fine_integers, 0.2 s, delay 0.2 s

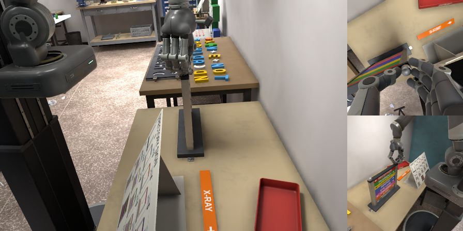R 476 107 344, 0 0 -100, -34 -94 0, 23, tips 0 -22 175, 30 17 176, 0 25 179, -30 16 176. Base. Camera 610 -715 623, -19 86 -48, 98 17 -9
47643,10748,34397,-30904,5460,-8,2349,0,-2167,17463,3034,1661,17603,0,2512,17864,-3034,1638,17620,0,0,0

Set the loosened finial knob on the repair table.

47685,10621,34369,-30496,-7407,33,855,0,-1544,17255,3034,1712,17649,0,1436,17547,-3034,1674,17655,2,0,0
